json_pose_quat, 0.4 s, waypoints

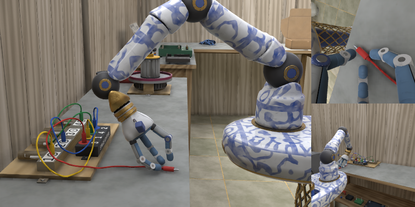R 406 204 28, -61 11 -79, 77 -15 -62, 29, tips 0 -23 146, 19 11 146, -19 11 146. Base. Camera 353 1152 441, 7 -96 -26, -100 -8 0
{"arm": {"position": [0.406, 0.204, 0.028], "rotation": [0.251, -0.729, -0.601, 0.210], "gripper": 0.029, "thumb": [0.000, -0.023, 0.146], "index": [0.019, 0.011, 0.146], "middle": [-0.019, 0.011, 0.146]}, "base": [0.000, 0.000, 0.000]}

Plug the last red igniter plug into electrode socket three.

{"arm": {"position": [0.407, 0.203, 0.013], "rotation": [0.251, -0.727, -0.603, 0.210], "gripper": 0.026, "thumb": [0.000, -0.022, 0.146], "index": [0.018, 0.010, 0.146], "middle": [-0.020, 0.011, 0.147]}}
